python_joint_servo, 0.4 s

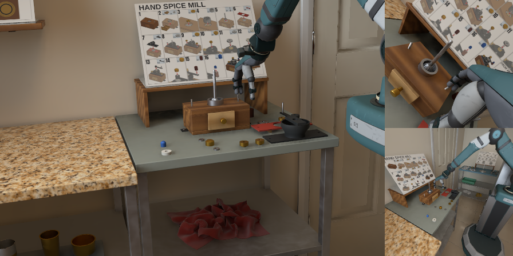R joints 82 39 98 6 0, 160 -621 957, 0 -1 -100, 14 -99 1, 76, tips 15 1 124, 21 92 125, 5 93 126. Torso joints 672. Base. Camera 668 751 1273, -23 -93 -28, -97 25 -5
arm.servo_j([1.435, 0.680, 1.702, 0.104, -0.005])
arm.gripper.move(0.076)
arm.move_thumb(0.015, 0.001, 0.124)
arm.move_index(0.021, 0.092, 0.125)
arm.move_middle(0.005, 0.093, 0.126)
torso.move(0.672)
base.move(0.000, 0.000, 0.000)

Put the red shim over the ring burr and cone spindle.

arm.servo_j([1.515, 0.696, 1.857, -0.059, 0.001])
arm.gripper.move(0.077)
arm.move_index(0.021, 0.093, 0.125)
